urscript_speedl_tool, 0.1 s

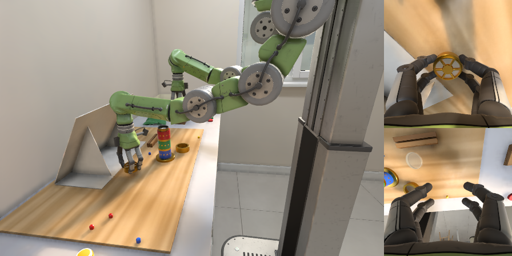R -75 280 1100, 0 100 0, 22 0 97, 60, tips 19 -38 146, 18 38 147, -18 38 147, -18 -38 147. L -249 417 718, 0 100 0, 68 0 -73, 39, tips 19 27 146, 18 -28 146, -18 -29 146, -18 28 146. Base. Camera 1260, -1 34 94, 100 2 0

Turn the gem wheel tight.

speedl(in_tool([0.000, 0.000, 0.000, 0.00, 0.00, 0.00]), a=5) # right
rq_move(133) # right
set_thumb([0.000, 0.000, 0.000]) # right
set_index([0.000, 0.000, 0.000]) # right
set_middle([0.000, 0.000, 0.000]) # right
set_ring([0.000, 0.000, 0.000]) # right
speedl(in_tool([0.021, -0.002, -0.099, -0.01, 0.00, 0.04]), a=5) # left
rq_move(205) # left
set_thumb([0.000, 0.000, 0.000]) # left
set_index([0.000, 0.000, 0.000]) # left
set_middle([0.000, 0.000, 0.000]) # left
set_ring([0.000, 0.000, 0.000]) # left
set_base([0.000, 0.000, 0.00])
